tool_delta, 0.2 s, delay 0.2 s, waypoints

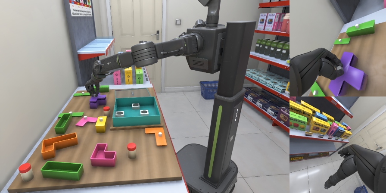R 352 248 1597, 0 100 0, -71 0 71, 81, tips 13 -10 103, 18 89 104, 3 90 105, -11 90 102, -24 88 86. L -297 410 980, 0 100 0, 85 0 -53, 6, tips 13 -28 104, 20 -46 105, 5 -48 105, -9 -36 47, -18 -35 43. Base. Camera 490, -1 40 92, 100 2 0

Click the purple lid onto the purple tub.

R499500500500500500500t500500500 L500499508501500501494t501486495i498507497m500508496r500501501l500501501
